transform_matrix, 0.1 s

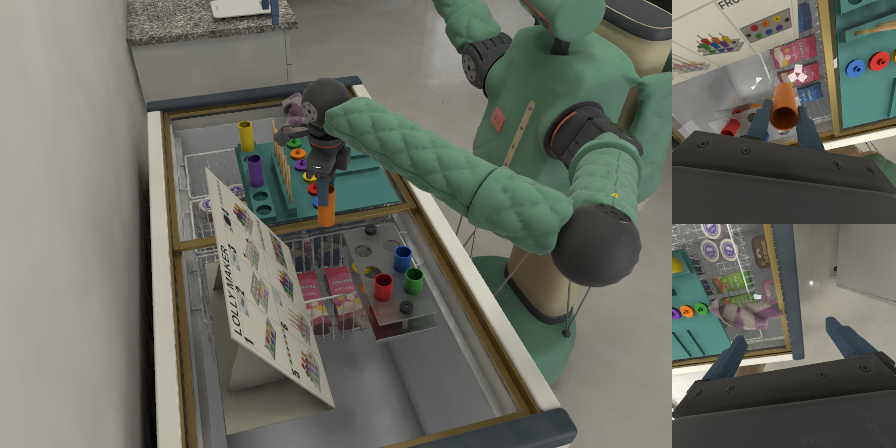R 632 -555 273, 0 0 -100, 0 -100 0, 110. L 700 177 185, 1 0 -100, -57 -82 0, 33. Base. Camera 967 1026 906, -24 -70 -67, -95 32 0
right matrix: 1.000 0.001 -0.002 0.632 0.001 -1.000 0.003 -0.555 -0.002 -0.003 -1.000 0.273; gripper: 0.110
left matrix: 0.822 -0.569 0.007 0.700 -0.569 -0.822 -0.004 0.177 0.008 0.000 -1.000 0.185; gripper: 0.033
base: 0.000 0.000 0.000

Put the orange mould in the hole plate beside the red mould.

right matrix: 1.000 0.001 -0.002 0.631 0.001 -1.000 0.001 -0.555 -0.002 -0.001 -1.000 0.273
left matrix: 0.823 -0.569 0.001 0.672 -0.569 -0.823 -0.002 0.228 0.002 0.001 -1.000 0.178; gripper: 0.024
